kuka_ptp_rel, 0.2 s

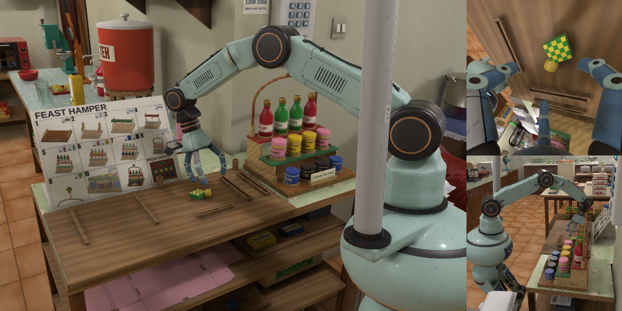R joints -25 55 65 -1 76 66, 469 235 80, -37 -14 -92, 73 -66 -19, 93, tips 0 -51 146, 54 31 146, -44 25 147. Torso joints 282. Base. Camera -483 810 634, 75 -53 -40, -56 -82 3

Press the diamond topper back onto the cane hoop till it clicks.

PTP_REL {A1 -1.09, A2 -2.80, A3 4.25, A4 -1.51, A5 -5.53, A6 -6.25}
GRIP(86.5)
SET_index({index_x -1.2, index_y -1.0, index_z -0.3})
